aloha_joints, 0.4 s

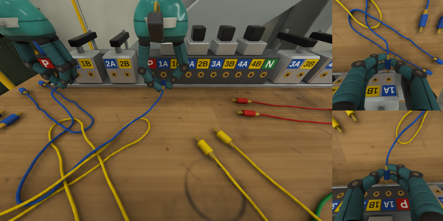R joints 93 30 -81 90 89 -81 -12, 436 9 62, -1 0 -100, 0 100 0, 6, tips 0 -15 145, 12 8 145, -12 10 146. L joints 87 69 -87 104 93 -73 -44, 451 256 60, -1 0 -100, 10 99 0, 6, tips 0 13 144, 12 -9 146, -12 -11 146. Torso joints 483. Base. Head 0 43. Camera 191 0 203, 73 0 -68, 0 -100 0
[1.525, 1.202, -1.522, 1.810, 1.628, -1.275, -0.760, 0.05, 0.000, 0.013, 0.144, 0.012, -0.009, 0.146, -0.012, -0.011, 0.146, 1.620, 0.530, -1.413, 1.568, 1.557, -1.417, -0.205, 0.05, 0.000, -0.015, 0.145, 0.012, 0.008, 0.145, -0.012, 0.010, 0.146, 0.483, 0.000, 0.000, 0.000, 0.001, 0.751]

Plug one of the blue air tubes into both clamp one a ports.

[1.522, 1.189, -1.520, 1.781, 1.629, -1.275, -0.776, 0.00, 0.000, -0.014, 0.129, 0.012, 0.011, 0.135, -0.012, 0.010, 0.135, 1.611, 0.506, -1.418, 1.486, 1.546, -1.409, -0.347, 0.00, 0.000, 0.014, 0.129, 0.012, -0.011, 0.135, -0.012, -0.011, 0.135, 0.483, 0.000, 0.000, 0.000, 0.002, 0.750]
